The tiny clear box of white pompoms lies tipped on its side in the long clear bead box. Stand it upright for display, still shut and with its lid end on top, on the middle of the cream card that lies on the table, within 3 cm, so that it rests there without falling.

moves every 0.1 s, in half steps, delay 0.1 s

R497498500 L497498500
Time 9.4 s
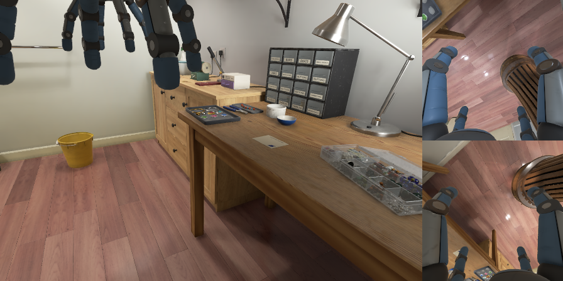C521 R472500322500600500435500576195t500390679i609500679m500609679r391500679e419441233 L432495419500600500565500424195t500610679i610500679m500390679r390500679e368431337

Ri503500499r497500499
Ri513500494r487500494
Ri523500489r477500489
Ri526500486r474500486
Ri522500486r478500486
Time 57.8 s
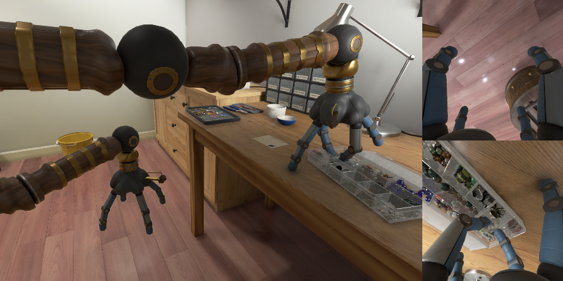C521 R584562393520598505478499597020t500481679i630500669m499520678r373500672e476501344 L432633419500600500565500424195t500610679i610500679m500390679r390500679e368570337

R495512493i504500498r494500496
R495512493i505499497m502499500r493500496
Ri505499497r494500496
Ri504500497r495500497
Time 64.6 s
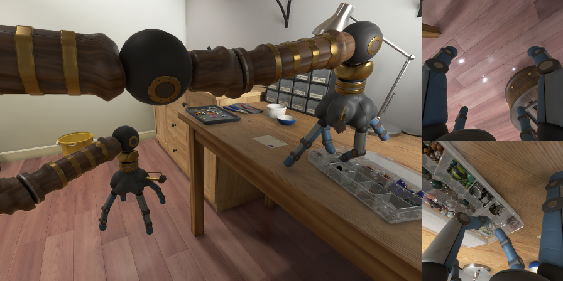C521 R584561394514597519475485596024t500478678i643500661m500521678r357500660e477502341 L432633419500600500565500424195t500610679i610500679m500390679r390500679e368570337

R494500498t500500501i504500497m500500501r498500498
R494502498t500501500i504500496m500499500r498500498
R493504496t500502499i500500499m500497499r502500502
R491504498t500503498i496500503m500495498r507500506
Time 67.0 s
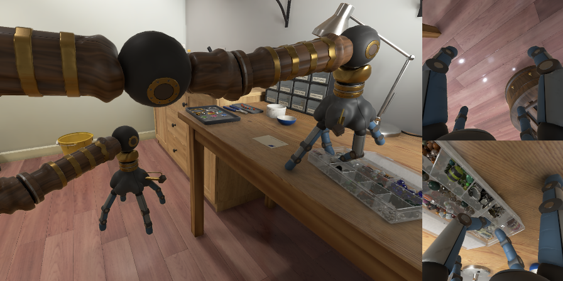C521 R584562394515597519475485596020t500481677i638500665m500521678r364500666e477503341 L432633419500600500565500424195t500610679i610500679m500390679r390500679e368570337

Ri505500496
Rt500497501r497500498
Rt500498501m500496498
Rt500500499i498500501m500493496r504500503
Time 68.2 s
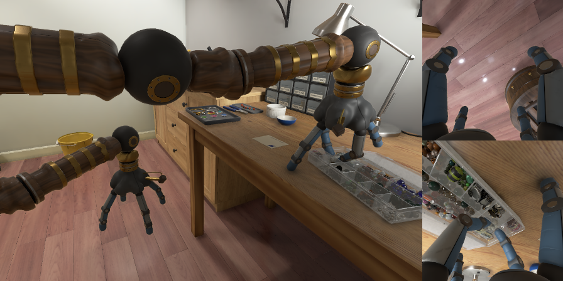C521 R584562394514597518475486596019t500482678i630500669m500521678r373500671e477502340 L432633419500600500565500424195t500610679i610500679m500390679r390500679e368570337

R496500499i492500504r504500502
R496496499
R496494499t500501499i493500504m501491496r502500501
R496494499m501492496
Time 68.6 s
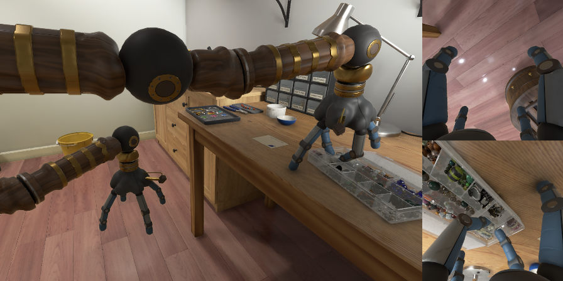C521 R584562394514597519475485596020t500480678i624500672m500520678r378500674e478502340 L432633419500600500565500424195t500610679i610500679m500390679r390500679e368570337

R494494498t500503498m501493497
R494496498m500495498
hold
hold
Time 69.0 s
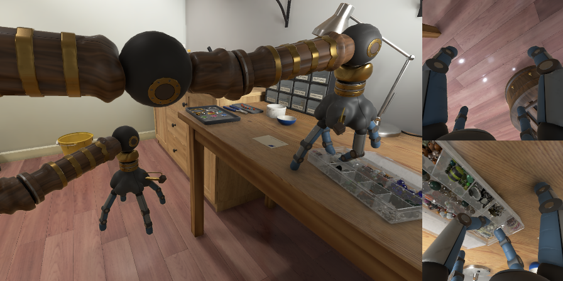C521 R584562394514597519475485596020t500479678i622500674m500518677r378500674e477503341 L432633419500600500565500424195t500610679i610500679m500390679r390500679e368570337

hold
hold
hold
hold
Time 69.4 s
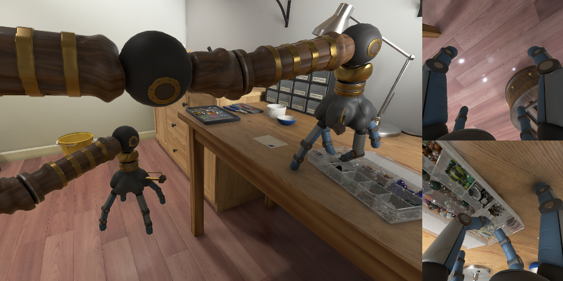C521 R584562394514597519475485596020t500479678i622500674m500518678r378500674e477503341 L432633419500600500565500424195t500610679i610500679m500390679r390500679e368570337

hold
R496494499
R496492499
R494488498
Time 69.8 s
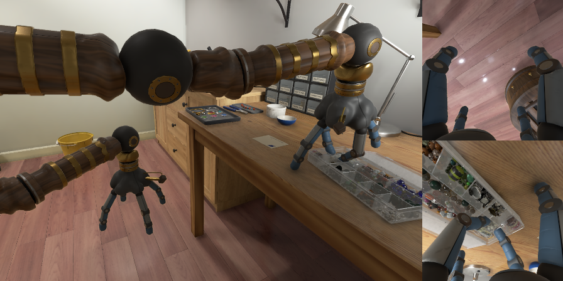C521 R584561394514597519475485596020t500479678i621500675m500518678r378500674e477502341 L432633419500600500565500424195t500610679i610500679m500390679r390500679e368570337

R493486499
R493482499
R493480496
R493476496
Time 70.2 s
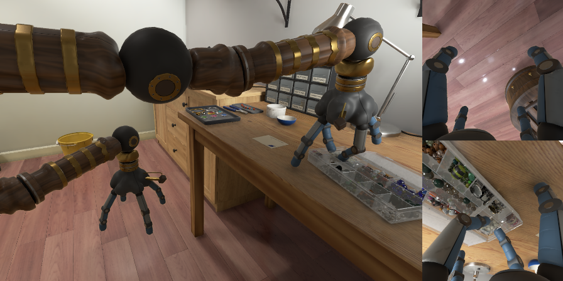C521 R584558394514597519475485596020t500479678i621500675m500518678r378500674e477502341 L432633419500600500565500424195t500610679i610500679m500390679r390500679e368570337

R491474498
R491474498
R493476496
R493480496
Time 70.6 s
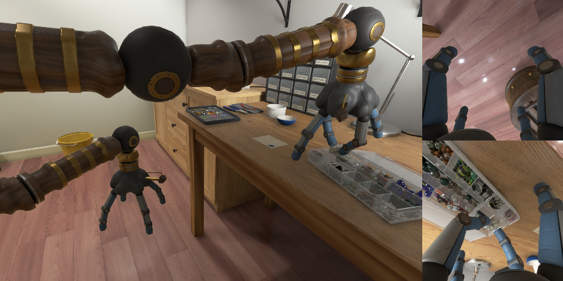C521 R583554394515597519475485596020t500479678i621500675m500519678r378500674e477501342 L432633419500600500565500424195t500610679i610500679m500390679r390500679e368570337

R493486496
R494492498
hold
hold
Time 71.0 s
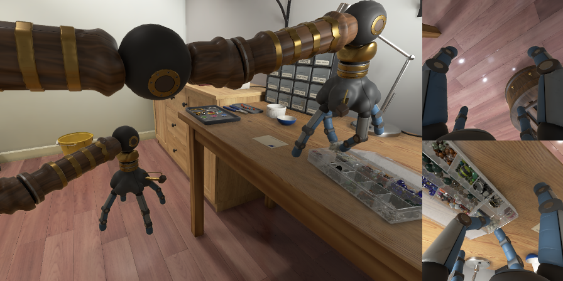C521 R583552393515597519475485596020t500479678i621500675m500519678r378500674e477500342 L432633419500600500565500424195t500610679i610500679m500390679r390500679e368570337

hold
R484496497501500496500
R474494497504500493500
R467496496502498491500
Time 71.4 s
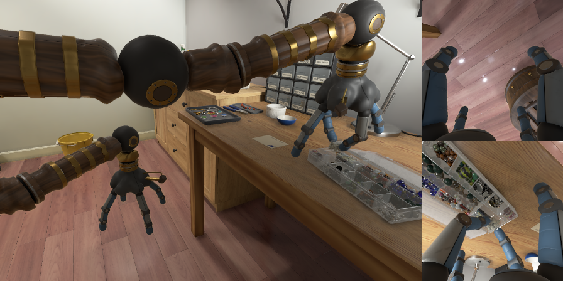C521 R582551393516597520475484596020t500479678i621500675m500518678r378500674e475504344 L432633419500600500565500424195t500610679i610500679m500390679r390500679e368570337

R462490492502498488500
R455490491503500487500
R452492492504498485500e450578526
R448494491506498484500
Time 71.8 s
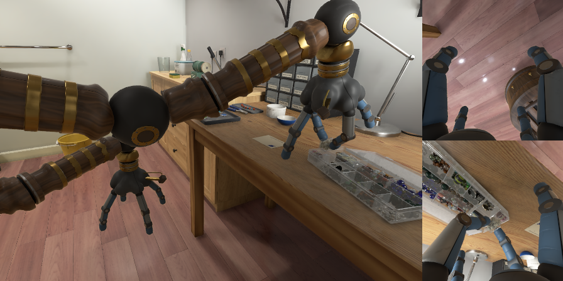C521 R574549392525594523473484595020t500479678i621500675m500518678r378500674e466524350 L432633419500600500565500424195t500610679i610500679m500390679r390500679e368570337

R444496490507498479500
R439498489508498475500
R438504487507498472500
R438512487510496469500
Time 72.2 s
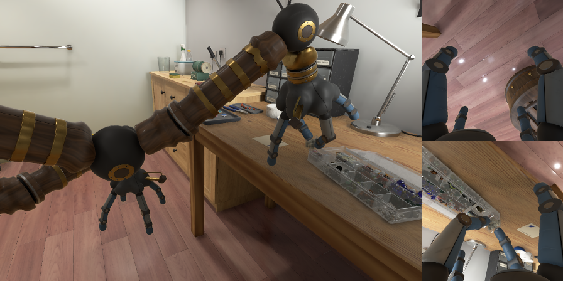C521 R563548389541587529468484593020t500479678i621500675m500518678r378500674e452544354 L432633419500600500565500424195t500610679i610500679m500390679r390500679e368570337

R441516487511496468500
R448516488511496468500
R456516490511496465500
R464518491511496465500e423582452
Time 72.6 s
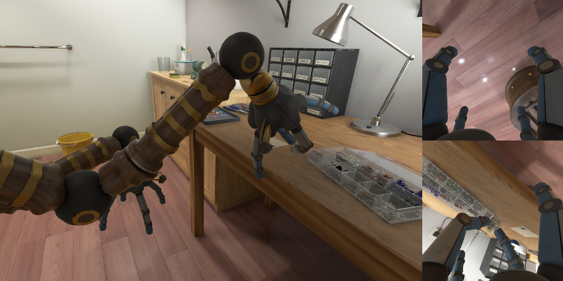C521 R552551387559572537462485591020t500479678i621500675m500518678r378500674e435566348 L432633419500600500565500424195t500610679i610500679m500390679r390500679e368570337

R471520491512496466500
R474518494512496466500
R477518494511498465500
R477518494511498465500
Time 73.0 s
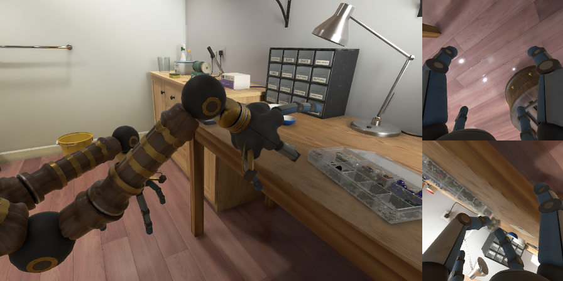C521 R546555386574551544456488589020t500479678i621500675m500518678r379500674e418583336 L432633419500600500565500424195t500610679i610500679m500390679r390500679e368570337

R481518495511496465500
R485518496512496466500
R487518497514496465500
R487518497512496463500
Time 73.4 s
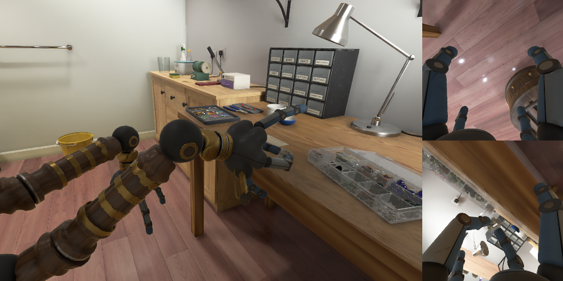C521 R543558385583527549452492587020t500479678i621500675m500518678r379500674e405594319 L432633419500600500565500424195t500610679i610500679m500390679r390500679e368570337

R490520497511496465500
R491518498511496468500t500505498m500496498
R491518498510496469500
R494516498510498472500
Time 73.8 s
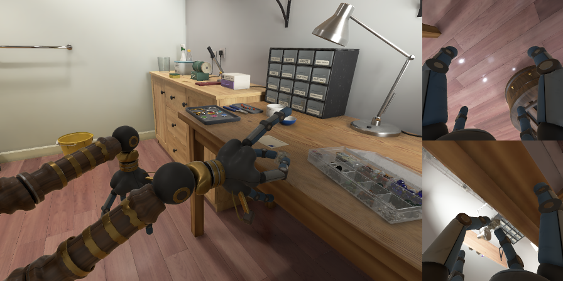C521 R542561384585502552448498585020t500479678i621500675m500519678r379500674e397600305 L432633419500600500565500424195t500610679i610500679m500390679r390500679e368570337

R497514497509498476500
R497510500507498479500
R498508499503498487500
R497502500504500493500
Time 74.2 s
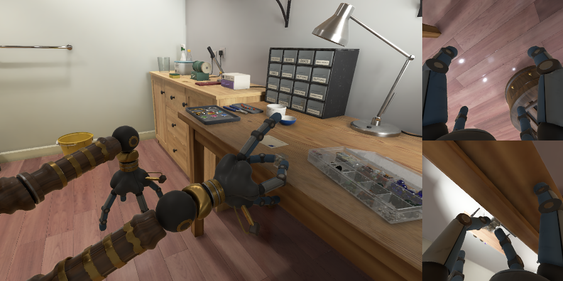C521 R541563384583485553447502584020t500480678i621500675m500519678r379500674e394601299 L432633419500600500565500424195t500610679i610500679m500390679r390500679e368570337

R497498500503500497500
R496498502
hold
hold
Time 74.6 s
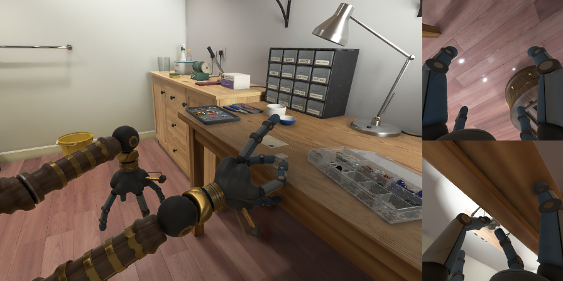C521 R541564384583483553446502584020t500480678i621500675m500519678r379500674e394601299 L432633419500600500565500424195t500610679i610500679m500390679r390500679e368570337

hold
hold
R500496500
R502496501
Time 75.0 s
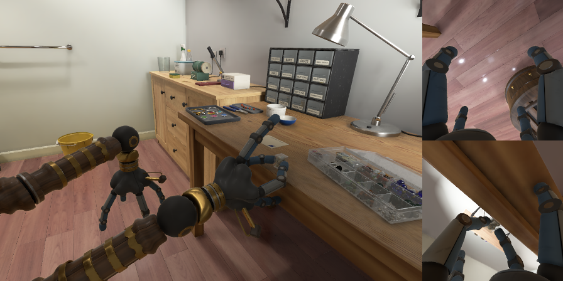C521 R541564384583483553446502584020t500480678i621500675m500519678r379500674e394601298 L432633419500600500565500424195t500610679i610500679m500390679r390500679e368570337

hold
hold
hold
R497500500
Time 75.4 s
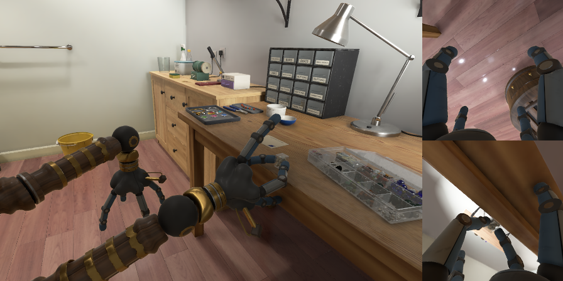C521 R542564384583483553446502584020t500480678i621500675m500519678r379500674e394601299 L432633419500600500565500424195t500610679i610500679m500390679r390500679e368570337

R497502500
R497506500
R497508500
R497506500
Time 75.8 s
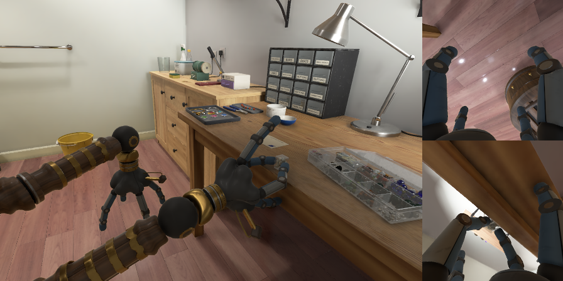C521 R542565384583483553446502584020t500480678i621500675m500519678r379500674e394601299 L432633419500600500565500424195t500610679i610500679m500390679r390500679e368570337

R496504502
hold
hold
hold
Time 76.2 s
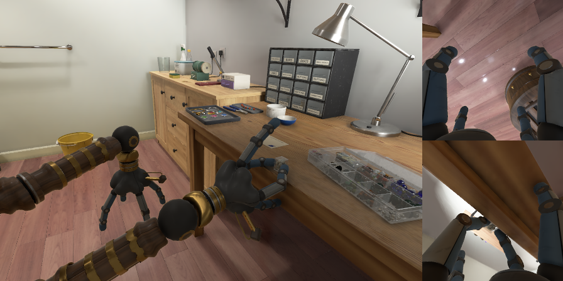C521 R542566384583483553446502584020t500480678i621500675m500519678r379500674e394601298 L432633419500600500565500424195t500610679i610500679m500390679r390500679e368570337

Rt500502499m500497499
Rt500501500m500499500
Rt500499500m500501500
Rt500498500m500502500
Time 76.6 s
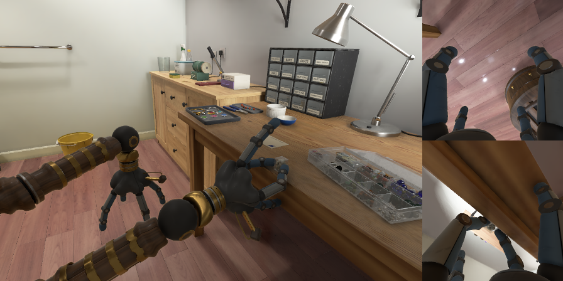C521 R542566384583483553446502584021t500479679i621500675m500520678r379500674e394601298 L432633419500600500565500424195t500610679i610500679m500390679r390500679e368570337

Rt500497499m500502499
Rt500497500m500503500
Rt500492500i510500494m500508500r490500494
Ri517500490m500508501r484500490
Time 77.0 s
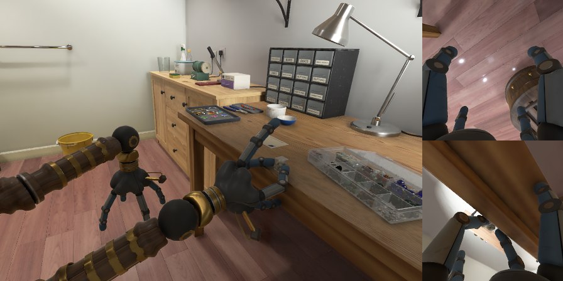C521 R542566384583483553446502584027t500476678i621500675m500522678r378500674e394601298 L432633419500600500565500424195t500610679i610500679m500390679r390500679e368570337

Ri516500490m500507501r482500488
Ri515500489r487500490
Ri509500492r490500493
Ri507500494r494500495
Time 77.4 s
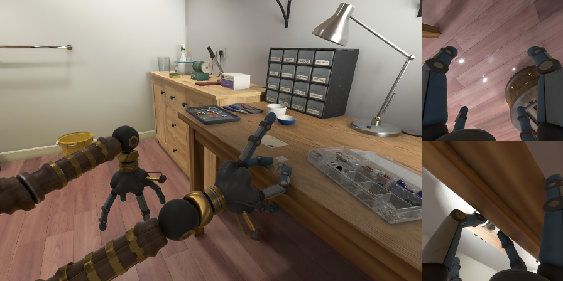C521 R542566384583483553446502584041t500470678i640500663m500530679r360500662e394601298 L432633419500600500565500424195t500610679i610500679m500390679r390500679e368570337

Rr496500497
Ri502500498
R499494502499500502500
R497492500495500506500i501500499
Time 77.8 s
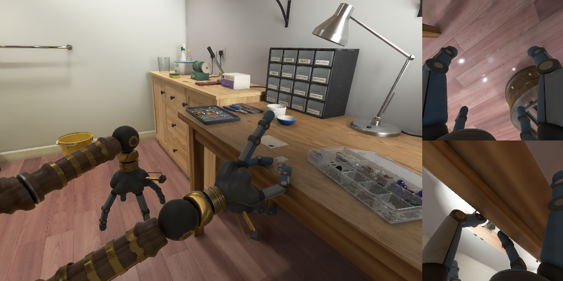C521 R542566384583483553446502584041t500470678i645500658m500530679r354500658e394601298 L432633419500600500565500424195t500610679i610500679m500390679r390500679e368570337

R496488502491500514500
R497484500488500521500
R500484500484502526500
R500486500483502530500
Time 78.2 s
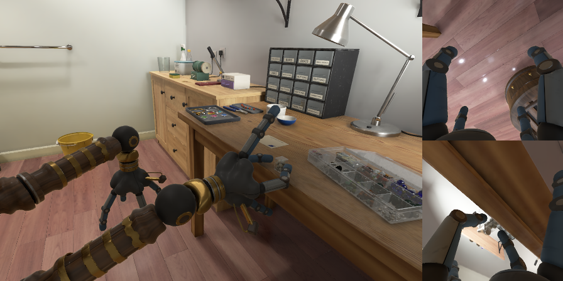C521 R541564384584497554446502584041t500470678i646500657m500530679r354500658e394601300 L432633419500600500565500424195t500610679i610500679m500390679r390500679e368570337

R502488501482502532500e528486554
R502488501480502533500
R499488504480502533500
R502490501480502533500
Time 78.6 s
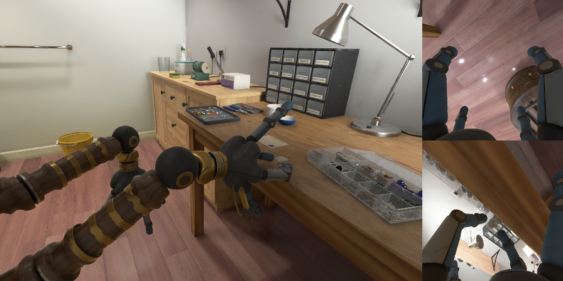C521 R542563384582524551447501585041t500470678i646500657m500530679r354500658e400598310 L432633419500600500565500424195t500610679i610500679m500390679r390500679e368570337

R503490503482500532500
R503488503480500530500
R500490503479502532500
R502490504480502533500
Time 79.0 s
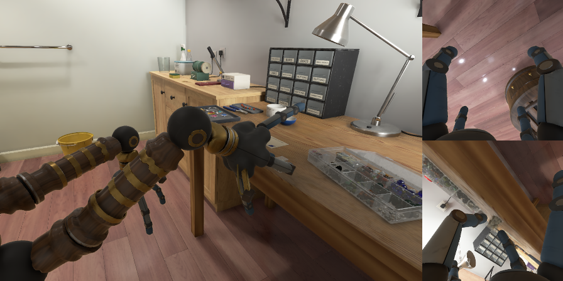C521 R543562385574549546447501585041t500470678i646500657m500530679r354500658e410591324 L432633419500600500565500424195t500610679i610500679m500390679r390500679e368570337

R503492505480502533500
R503492503480502533500
R503492503480502533500e557436560
R503494505482500532500e556434554
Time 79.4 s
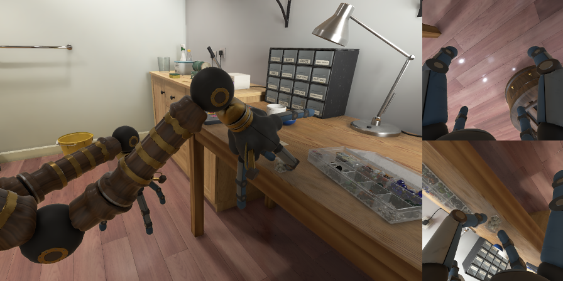C521 R543562385560572536449500586041t500470678i646500657m500530679r354500658e422580338 L432633419500600500565500424195t500610679i610500679m500390679r390500679e368570337

R505494504482500532500
R505494504480502533500
R505494504482502532500
R505494504480502530500
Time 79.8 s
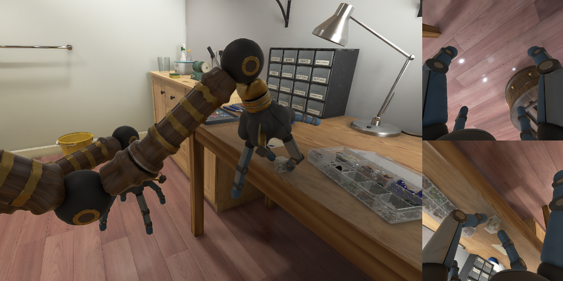C521 R544562386540588524449499586041t500470678i646500657m500530679r354500658e434566348 L432633419500600500565500424195t500610679i610500679m500390679r390500679e368570337

R505494504480500530500
R506494502483502530500e539424538
R502496501486502523500e518426551
R498496506490500515500e505440544
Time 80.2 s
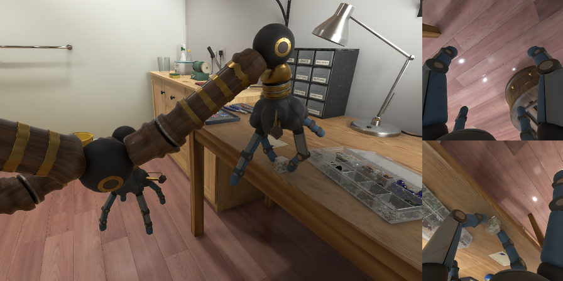C521 R545562385519597512450499587041t500470678i646500657m500530679r354500658e445551354 L432633419500600500565500424195t500610679i610500679m500390679r390500679e368570337

R497498503494500508500
R497498500497500503500
hold
R497498500
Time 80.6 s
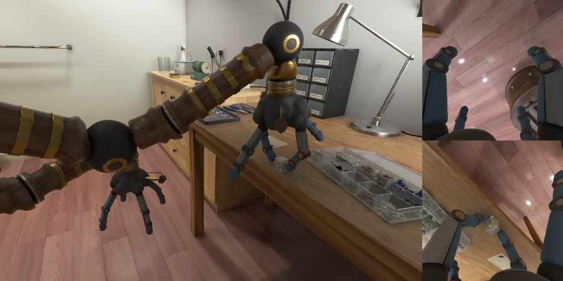C521 R545562386513599508450500587041t500470678i646500657m500530679r354500658e446543360 L432633419500600500565500424195t500610679i610500679m500390679r390500679e368570337

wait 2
R500498500t500502500m500497500
R502498501t500504500m500495500
Rm500495500
Rt500504501m500495500
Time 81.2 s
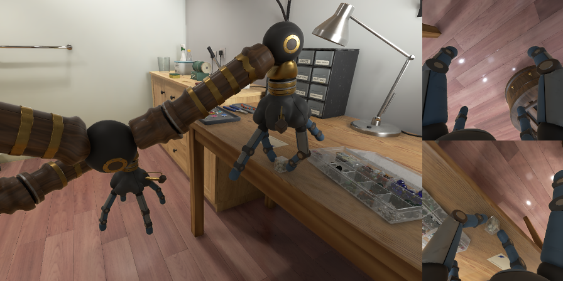C521 R545562386513599508450500587037t500471679i646500657m500528679r354500658e446543360 L432633419500600500565500424195t500610679i610500679m500390679r390500679e368570337

Rt500504501m500495500
Rt500505500m500494500
Rt500506500m500494500
Rt500506500m500494500
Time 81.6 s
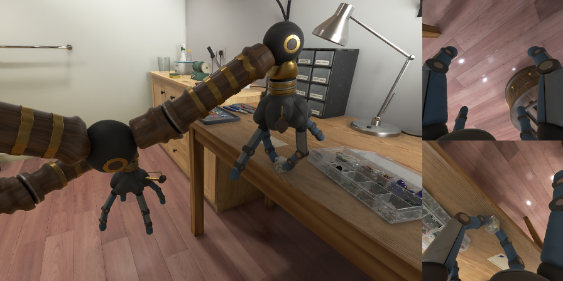C521 R545562386513599508450500587026t500477679i646500657m500523679r354500658e446543360 L432633419500600500565500424195t500610679i610500679m500390679r390500679e368570337

Rt500506500m500494500
Rt500502499i498500502m500496498r501500501
Rt500501498i496500503r503500503
Ri495500504r505500504
